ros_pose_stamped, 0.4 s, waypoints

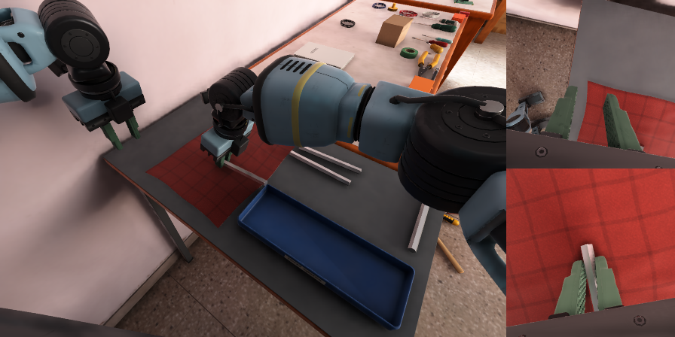R 580 139 19, 12 24 -96, 86 -50 -2, 13. L 532 326 110, 6 12 -99, 87 -50 -1, 31. Base. Head 8 50. Camera 211 11 442, 64 9 -77, 14 -99 0
right_pose: {position: {x: 0.5797, y: 0.1390, z: 0.0187}, orientation: {x: -0.860, y: -0.493, z: -0.111, w: 0.073}}
right_gripper: {position: 0.0129}
left_pose: {position: {x: 0.5321, y: 0.3260, z: 0.1102}, orientation: {x: -0.864, y: -0.500, z: -0.056, w: 0.036}}
left_gripper: {position: 0.0311}
base: {forward: 0.0000, left: 0.0000, turn_left: 0.000}
head: {pan: 0.143, tilt: 0.874}

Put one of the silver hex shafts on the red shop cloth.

right_pose: {position: {x: 0.5808, y: 0.1381, z: 0.0157}, orientation: {x: -0.859, y: -0.494, z: -0.110, w: 0.073}}
right_gripper: {position: 0.0284}
left_pose: {position: {x: 0.5325, y: 0.3262, z: 0.1098}, orientation: {x: -0.864, y: -0.500, z: -0.056, w: 0.036}}
